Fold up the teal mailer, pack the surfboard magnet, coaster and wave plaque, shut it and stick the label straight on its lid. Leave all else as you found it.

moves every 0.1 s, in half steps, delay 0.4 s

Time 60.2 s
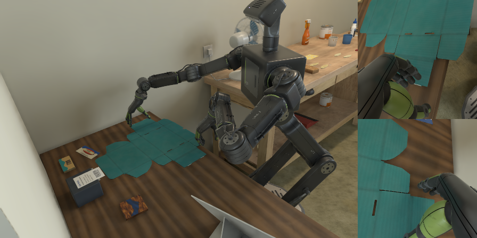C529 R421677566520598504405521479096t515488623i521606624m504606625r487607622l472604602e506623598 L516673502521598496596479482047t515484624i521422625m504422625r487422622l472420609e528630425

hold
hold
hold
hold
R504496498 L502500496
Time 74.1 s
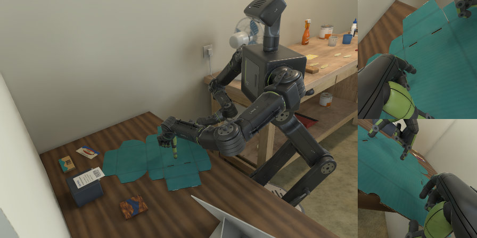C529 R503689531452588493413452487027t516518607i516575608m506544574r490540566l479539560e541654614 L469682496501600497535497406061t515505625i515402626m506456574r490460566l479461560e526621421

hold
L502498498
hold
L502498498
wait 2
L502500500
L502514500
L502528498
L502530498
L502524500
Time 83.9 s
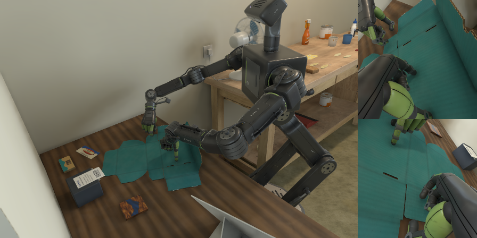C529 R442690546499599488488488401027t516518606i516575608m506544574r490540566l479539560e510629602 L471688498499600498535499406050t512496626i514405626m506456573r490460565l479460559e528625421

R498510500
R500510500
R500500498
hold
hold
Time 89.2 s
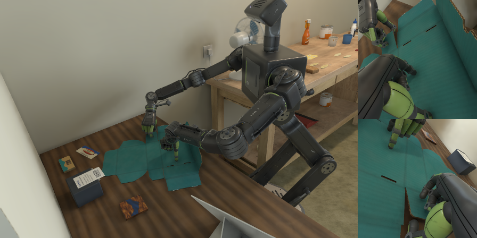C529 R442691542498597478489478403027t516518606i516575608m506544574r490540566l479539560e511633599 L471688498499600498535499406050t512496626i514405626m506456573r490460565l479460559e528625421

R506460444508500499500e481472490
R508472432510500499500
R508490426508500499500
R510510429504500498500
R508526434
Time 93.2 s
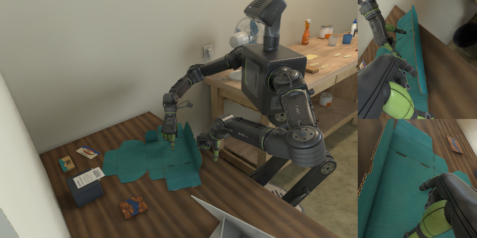C529 R472684516500600502484502401069t515489623i515604624m506544574r490540566l479539560e510627605 L513669464486599493544500410051t515499624i515408625m506456574r490460566l478461559e574607386

L502504502
hold
hold
hold
hold
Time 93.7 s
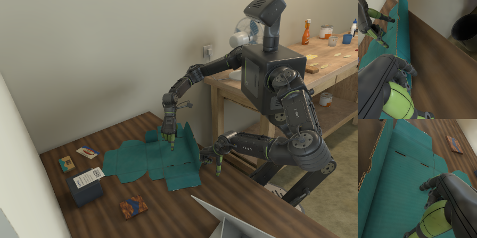C529 R472684516500600502484502401069t515489623i515604624m506544574r490540566l479539560e510627605 L513684461485599492545500410051t515499624i515408625m506456574r490460566l478461559e574611387

hold
R504496502 L502496504
hold
L500498502
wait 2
R502506502
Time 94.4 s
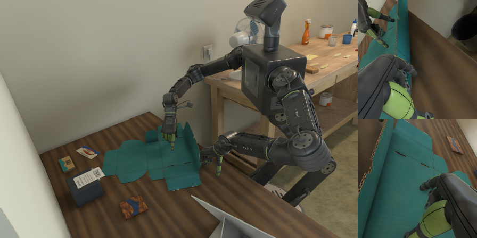C529 R472684516500600502484502401069t515489623i515604624m506544574r490540566l479539560e510627605 L513683461485599492545500411051t515499624i515408625m506456574r490460566l478461559e574612387

R502520502
R502528502
R502526502
R502520502
R502516502
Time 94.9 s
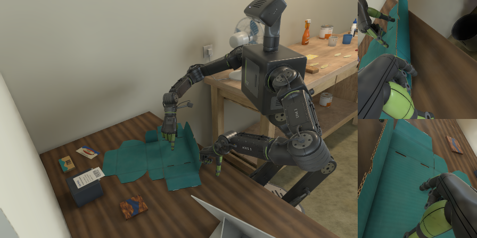C529 R472684516500600502484502401069t515489623i515604624m506544574r490540566l479539560e510627605 L512683461485598492545500411051t515499624i515408625m506456574r490460566l478461559e574612387

R502522504
R502526504i501501500
R504528504
hold
R504528504t500502501
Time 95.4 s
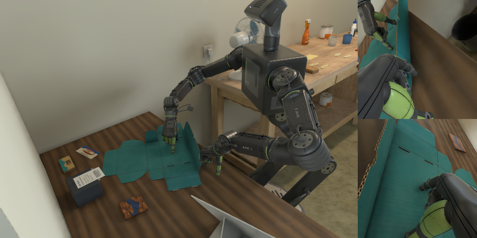C529 R472689516500600500484500401069t515489623i515603624m506544574r490540566l479539560e511630604 L513683461484598492545500411051t515499624i515408625m506456574r490460566l478461559e574612387

hold
Rt501503501
R504530504
R504534504
R504536504
Rt500504501i500502499 L498500500
R504538504
R504540504t500505501
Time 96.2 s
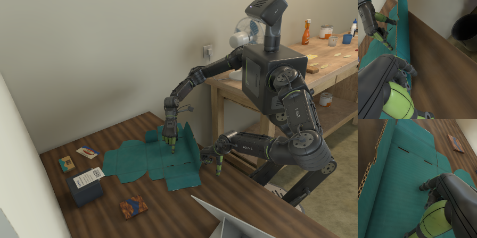C529 R472689516499600499484499401070t515488623i515603625m506544574r490540566l479539560e511630604 L513683462484598492545500411051t515499624i515408625m506456574r490460566l478461559e574612387

Rt500506502
hold
Rt500507502i500502499
Ri500501499
Rt500507502i500499500
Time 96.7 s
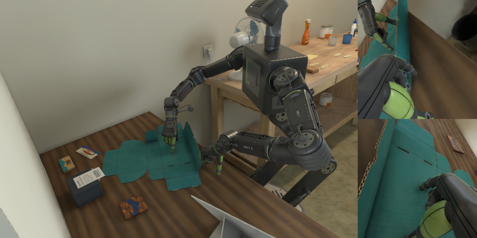C529 R472689515499600498484498401071t515487623i515603624m506544574r490540566l479539560e511630604 L513683462484598492545500411051t515499624i515408625m506456574r490460566l478461559e574612387

Rt500508502i500498501 L487506494500494500500
Ri500496502 L474518485500486500500
Rt500509503i500494502 L460522483500480500500e483506504
Ri500492502 L451514488500476498500e477512507
Rt500510503i500492502 L450502496502478496500e475512509
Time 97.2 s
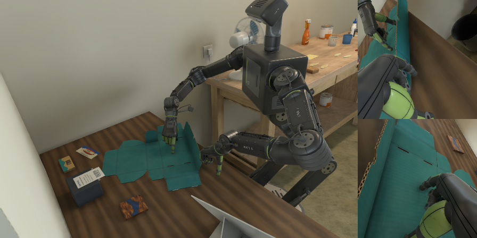C529 R472689515499600498484498401071t515487623i515604624m506544574r490540566l479539560e511630604 L513683461484598492545500411051t515499624i515408625m506456574r490460566l478461559e574612387

Ri500491502 L459500505507480493500
Rt500511503i500490502 L461500510509482491500
Rt500512503 L462502512509482489500
Ri500489502 L466498516509482489500
Rt500513504i500488503 L473492525507482491500i500499500
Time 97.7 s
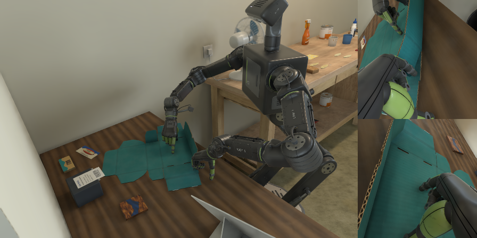C529 R472689515499600498484498401071t515487623i515602625m506544574r490540566l479539560e512630604 L503686459488599491561500421051t515499624i515408626m506456574r490460566l478461559e569614389

Ri501488503 L478490534505482495500
Rt501514504 L480490536505482494500
Rt501514504 L483490538505482494500
Rt500515504 L491486541502482498500
Rt500515504 L501486544500480500500i500499499
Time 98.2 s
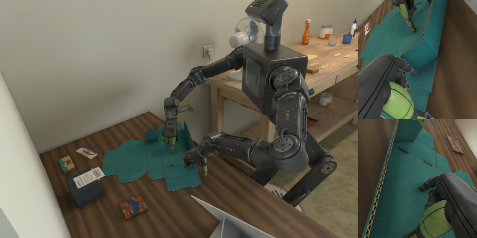C529 R472689515499600498484497401071t515487623i515601625m506544574r490540566l479539560e512630604 L495685465498600498575500434051t515499624i515408626m506456574r490460566l478461559e560619393

Rt500516504 L501486544500480500500
L506486551500480500500
Rt500516504 L517486560500482500500e464526534
L525490559500486498500
Rt500517504 L531496548
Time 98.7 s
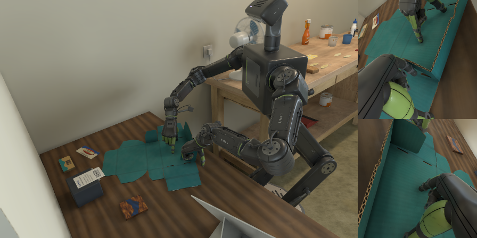C529 R472689515499600498484498401070t515488623i515602625m506544574r490540566l479539560e512630604 L494682475500600500585500447051t515499624i515408625m506456574r490460566l478461559e555623397

L533500530
L534502518i501500501
Rt500518504i500487502 L502500516
L447498522
Rt500518504i500487503 L417498519i500501500
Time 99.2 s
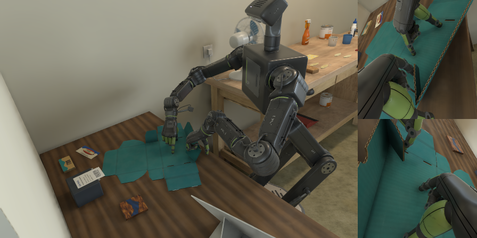C529 R472689515499600498484498401070t515488623i516602625m506544574r490540566l479539560e511630604 L500679489500600500591500458052t515499624i515407625m506456574r490460566l478461559e547630405

Ri500487503 L423498503i500501500
Rt500519504 L448500494
L475502493t499498500
hold
L496500498t499498500
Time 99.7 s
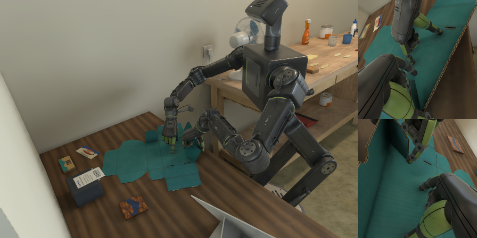C529 R472689515499600498484498401070t515488623i515603625m506544574r490540566l479539560e511630604 L493679494500600500590500457053t516500624i515408625m506456574r490460566l478461559e542632410

Rt500519504 Lt499498500
hold
hold
hold
Rt500520504 L506458499500504500500t500498500i500508492e493474489
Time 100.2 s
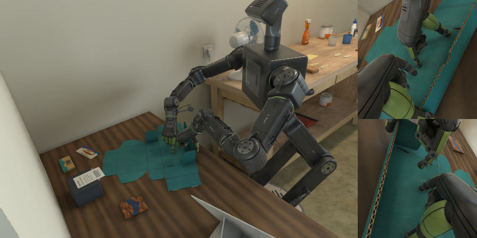C529 R472689515499600498484498401069t515489623i515603625m506544574r490540566l479539560e511630604 L488678493500600500590500457051t515499624i515408626m506456574r490460566l478461559e540631411

L512420497502512502500t500499500i500512485e492454479
L505434489504530504500i501511483
L496472481506546505500t500495500i500505496r500500499
L487494474507554505500t501481495i501507503m500500498r500500498l500499499
L477506469507554505500t500494493i500502498m500501500r499500500l501500500
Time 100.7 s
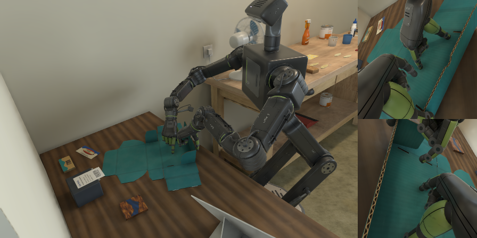C529 R472689515499600498484498401069t515489623i515603625m506544574r490540566l479539560e511630604 L490672493499600500589501455047t515497624i515414622m506456574r490460566l478461559e539629411

L453520454507544505500t500494484i500500494m500500501
Rt500521504 L426530441506532505500t500498486m500500501r500500501l500500501
L413538434504524502500t500497495i501503497
L411540433504520502500t500489499i502513496m500500497r500500497l500500498
L409542431502516502500t500500499i500502500m500500499r500500499l501500500
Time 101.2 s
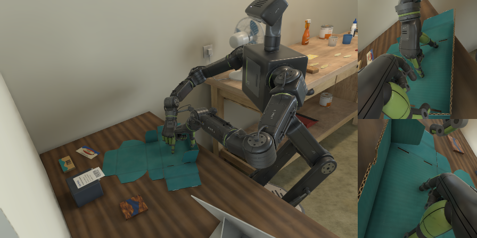C529 R472689515499600498484498401069t515489623i515603624m506544574r490540566l479539560e511630604 L485668486496600507560508420030t516486616i516425609m506457574r490460566l479461559e545619401

L413542434502516502500t501492495i501506499m500500498r500500498l501500498
L428550445502514502500t501504497i499492502m500500502r500500502l500500501
L448556460500508502500t500504499
L472552479498504502500
L489540491
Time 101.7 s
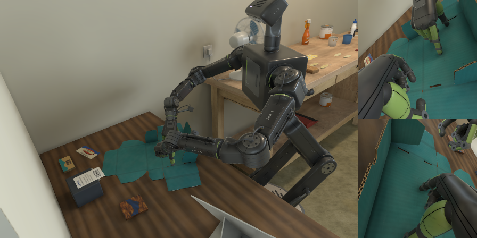C529 R472689515499600498484498401069t515489623i515603625m506544574r490540566l479539560e511630604 L462678468496599511544512411020t516479608i517430606m506457573r490460565l479461559e539624408

L496522498
hold
hold
hold
L498502498
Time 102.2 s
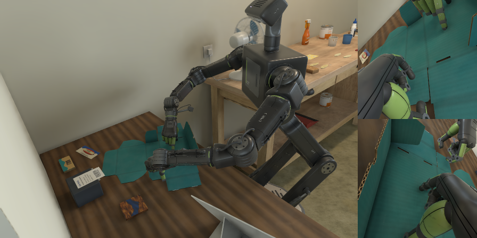C529 R472689515499600498484498401069t515489623i515603625m506544574r490540566l479539560e511630604 L455688463495599511540512409027t516482607i516424607m506457575r490460566l478461559e535629415

hold
L496504496
L494506495
hold
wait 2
L498504500
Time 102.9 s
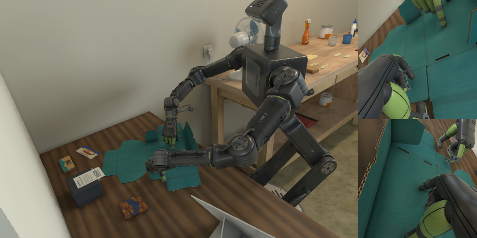C529 R472689515499600498484498401069t515489623i515603625m506544574r490540566l479539560e511630604 L455689463495599511540512409027t516482607i516424607m506457575r490460566l478461559e535629415

L498508500
L496512500
L496512500
L496512498
L496512498
L496512498
L498502498
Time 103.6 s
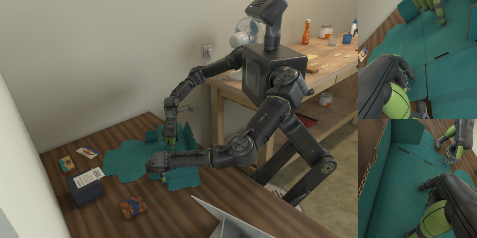C529 R472689515499600498484498401069t515489623i515603625m506544574r490540566l479539560e511630604 L455691463495599511540512409027t516482607i516424607m506457575r490460566l478461559e534631417

Rt501520504
hold
hold
hold
hold
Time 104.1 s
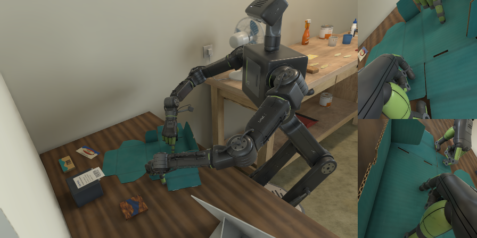C529 R472689515499600499484498401069t515489623i515603624m506544574r490540566l479539560e511630604 L455692463495599511540512409027t516482607i516424607m506457575r490460566l478461559e534631417

Lt500499500
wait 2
L495502506
Rt500520504 L492502515
L490502519
L492502517
L494502515
L495502511
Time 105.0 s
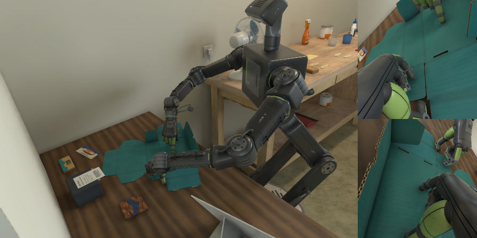C529 R472689515499600499484498401069t515489623i515603625m506544574r490540566l479539560e511630604 L455692464495599511540512409026t516482606i516424607m506457575r490460566l478461559e534631417

hold
Lt500497498
hold
Lt500496498
hold
Rt501519504 L495500509t500496498
L495494509t500496498
L495486511t500496498
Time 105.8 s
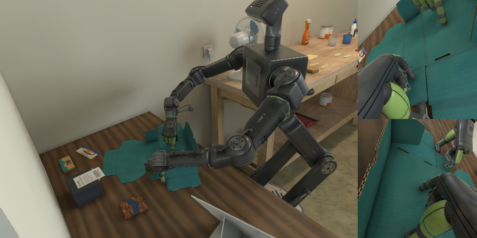C529 R472689515499600498484498401068t515490624i515602625m506544574r490540566l479539560e511630604 L454692465495599510540511409028t516484607i516424607m506457575r490460566l478461559e533631418

L494478513t500496498
L494474513
L494474515t500495497
Rt501518504 L494474517
Rt501518503 L494476517
L494478517
L494480517502500500500
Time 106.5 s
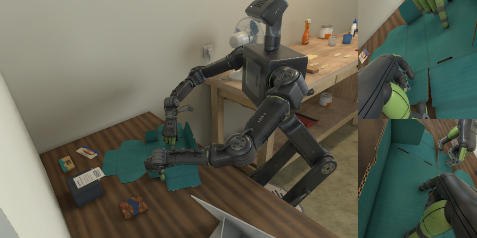C529 R472689515499600498484498401068t515490624i515602625m506544574r490540566l479539560e511630604 L454687465495599510540511409027t516483607i516424607m506457575r490460566l478461559e533629417

L492488515t499499499
Ri501487503 L493496509t499500500
hold
Rt501518504 Lt499501500
Lt499501500
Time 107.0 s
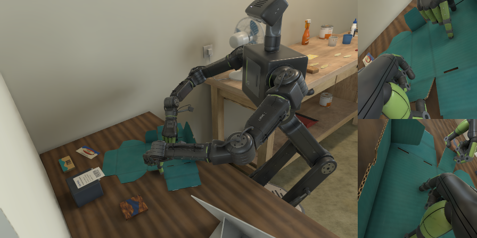C529 R472689515499600499484498401069t515489623i515602625m506544574r490540566l479539560e511630604 L454681468495599511540512409024t517479605i516424607m506457575r490460566l478461559e533627416

Lt499501500
L498502504t499501500
Lt499501500
L496500498
L497498492504500500500t500501500
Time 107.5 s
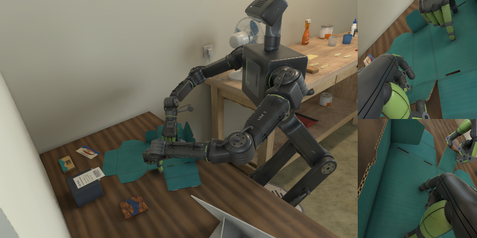C529 R472689515499600499484498401068t515490624i516602625m506544574r490540566l479539560e511630604 L454681468495599511540512409025t516481606i516424607m506457575r490460566l478461559e533627416

L500502486508500503500
Ri499487502 L503522478511500505500
Rt500517503 L503540476511500505500t501500500
L500548482508500503500
Ri500487503 L494544497506500501500
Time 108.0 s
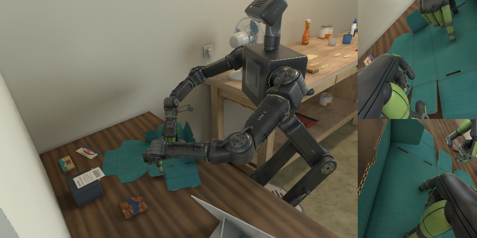C529 R472689515499600498484498401068t515490624i516602625m506544574r490540566l479539560e511630604 L453680468495599512540513409026t515482606i516424607m506457575r490460566l478461559e533627416

L492526517
L493504527
L493484527496500500500
L494468521494500499500
L493456527494500497500
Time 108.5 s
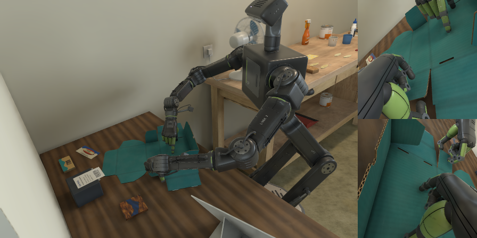C529 R472689515499600498484498401068t515489623i515602625m506544574r490540566l479539560e511630604 L454689464491597521539523411027t516482606i516424607m506457575r490460566l478461559e536633417

L491454539493500495500e480468502
L488462555493500495500e472468515
Rt500516503 L486474565492500497500
Rt500515503 L488492569494500497500
Rt500514503 L488512569496500498500
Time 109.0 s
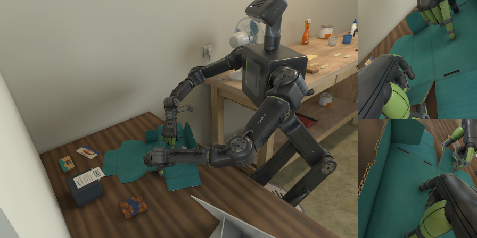C529 R472689515499600499484498401068t515490624i515602625m506544574r490540566l479539560e511630604 L453683472492598517539519410027t516482606i516424607m506457575r490460566l478461559e532629418

L488528565
Rt500513503 L490538555
Rt500512502 L491548541
Rt499511502 L495546526
L497526512
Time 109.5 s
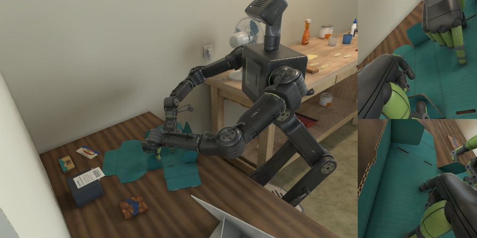C529 R472689515499600498484498401068t515489623i515602625m506544574r490540566l479539560e511630604 L450680490495599511540513409027t516482606i516424607m506457575r490460566l478461559e525628429

Rt499511502
hold
Rt499510502
hold
L498502498
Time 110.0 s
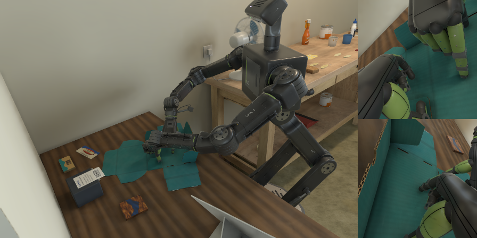C529 R472689515499600498484498401069t515489623i515601625m506544574r490540566l479539560e511630604 L449689498495599511540512409027t516482606i516424607m506457575r490460566l478461559e523632436

Rt499510502 Lt500500501
Rt499509502
hold
Rt499508502
L500480482
L506448452498500498500e508470451
Rt499508501 L508428430e514460435
Rt499507501 L509430425e519464438
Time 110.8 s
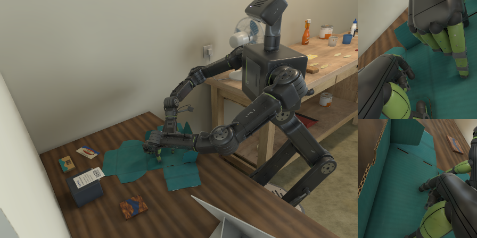C529 R472689515499600498484498401069t515488623i515601625m506544574r490540566l479539560e511630604 L449689498495599512540513409026t516482607i516424607m506457575r490460566l478461559e523632436

L522444428502502500500t500500499e527474437
Rt499506501 L542460434500506500500
L560480434500508498500
L570500432500508498500
L573512426500508498500
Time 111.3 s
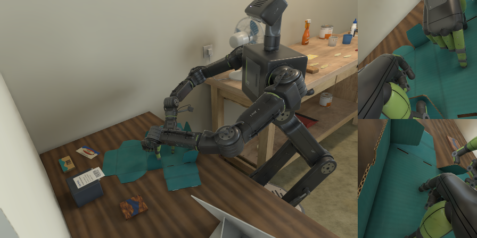C529 R472689515499600498484498401069t515488623i515601625m506544574r490540566l479539560e511630604 L451676485495599510540512409027t516482607i516424607m506457575r490460566l478461559e526625424

L571516424500510498500
L562526421500516498500
L546538417500524498500e539502474
Ri500488502 L531550425500526498500e519506490
L518560446500520498500
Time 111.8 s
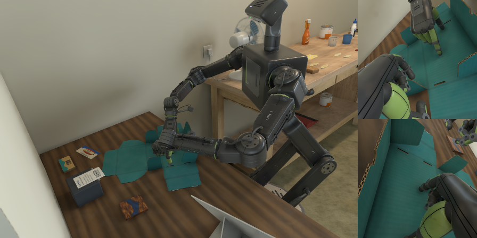C529 R472689515499600498484498401069t515488623i515601625m506544574r490540566l479539560e511630604 L467672467496599511534512407026t516482606i516424607m506457575r490460566l478461559e542623405

L507556471500512500500
L501544490
L498528498
hold
hold
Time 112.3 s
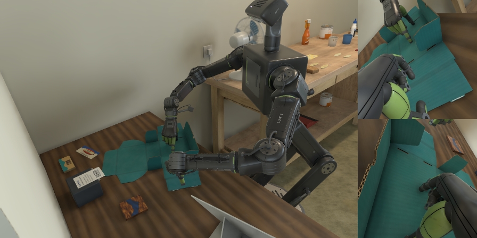C529 R472689515499600498484498401069t515488623i515601625m506544574r490540566l479539560e511630604 L480682447498599512517512402026t516482606i516424607m506457575r490460566l478461559e551625399

hold
hold
hold
L496500502
hold
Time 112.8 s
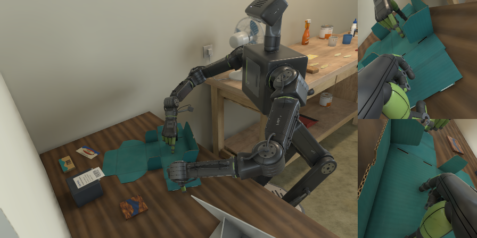C529 R472689515499600498484498401069t515488623i515601625m506544574r490540566l479539560e511630604 L480689446498599512515512402026t516482606i516424607m506457575r490460566l478461559e551627401

hold
hold
Rt500506501
hold
hold
Ri501488503
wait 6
Ri500489502
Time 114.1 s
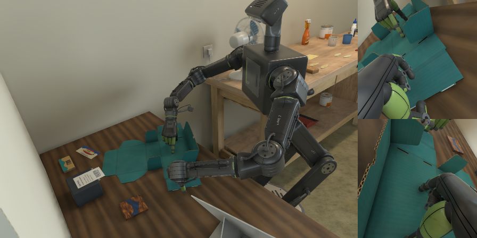C529 R472689515499600498484498401069t515488623i515601625m506544574r490540566l479539560e511630604 L480689446498599512515512402026t516482606i516424607m506457575r490460566l478461559e551627401

hold
hold
hold
Ri500488502
Rt499506501
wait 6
L498504502
L498508502
L496510500
L496512500
L496512500
L498512500
L498512500
L496512500
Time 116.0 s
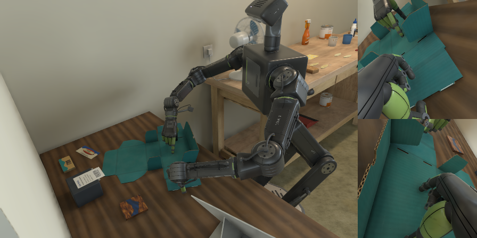C529 R472689515499600498484498401069t515488623i515601625m506544574r490540566l479539560e511630604 L480690446498599512515512402026t516482606i516424607m506457575r490460566l478461559e551628401

L496512500
L498500502
Ri501488503 L498500502t499501501
Rt500506501
hold
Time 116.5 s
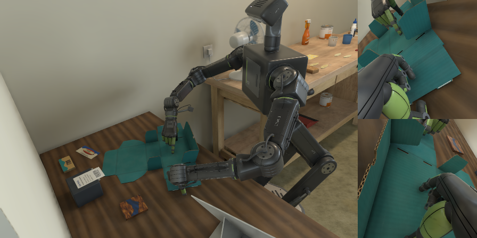C529 R472689515499600498484498401069t515488623i515601625m506544574r490540566l479539560e511630604 L480692446498599512515512402026t517481606i516424607m506457575r490460566l478461559e551629402

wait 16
Lt500500499
Ri500488502
hold
Lt500501500
hold
hold
hold
hold
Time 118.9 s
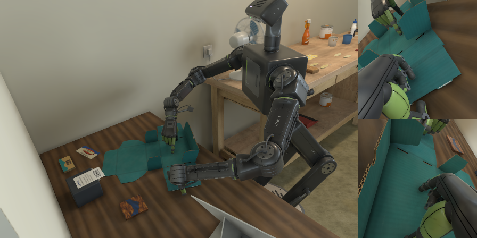C529 R472689515499600498484498401069t515488623i515601625m506544574r490540566l479539560e511630604 L480692446498599512515512402027t516482606i516424607m506457575r490460566l478461559e551629402

hold
L496502504
L494502517
L493502525
L493502525
L493502521t500499500
L496502516t499497499
L499504512t499495499
hold
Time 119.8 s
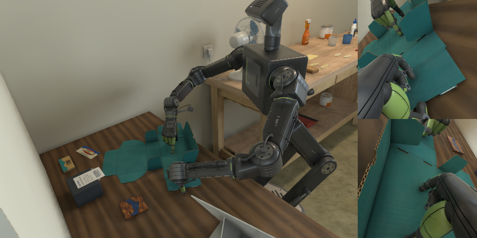C529 R472689515499600498484498401069t515488623i515601625m506544574r490540566l479539560e511630604 L479692449498599511515511402029t517484607i516424607m506457575r490460566l478461559e550629402

Lt499494498
L497504512
Lt499493498
Lt498493498
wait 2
Ri501489503 L496502514t498493497
L496496514t498492497
L496490516
Rt500505501 L496480518
Ri501491502 L496474518t498492496
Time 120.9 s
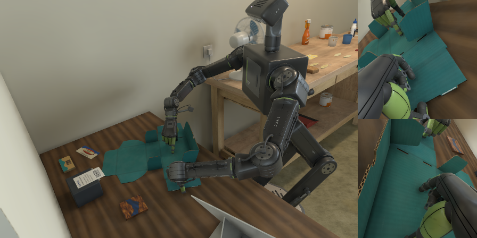C529 R472689515499600498484498401068t515489623i515600625m506544574r490540566l479539560e511630604 L479692449498599511515511402029t517484607i516424607m506457575r490460566l478461559e550629403

L493470521
Ri501492502 L493468523
Rt500505501i501493501 L493466525t498493495
L493470527
Ri501494501 L493476527
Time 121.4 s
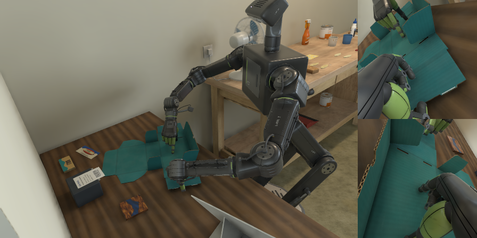C529 R472689515499600498484498401068t515489623i515600626m506544574r490540566l479539560e511630604 L479688448498599511515511402027t516483607i516424607m506457575r490460566l478461559e550628401

L493482525t497497498
Ri501493502 L494492519t497499499
Ri501492502 Lt498501500
Ri501490502 Lt498502501
Lt498503501
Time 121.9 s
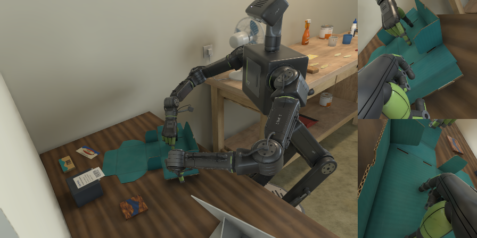C529 R472689515499600498484498401068t515489623i515601625m506544574r490540566l479539560e511630604 L479680452498599511515511402022t517477604i516424607m506457575r490460566l478461559e549625401

Ri501489502
Rt501505501 Lt499502501
Ri501489503
hold
L498498504504502498500t500500501
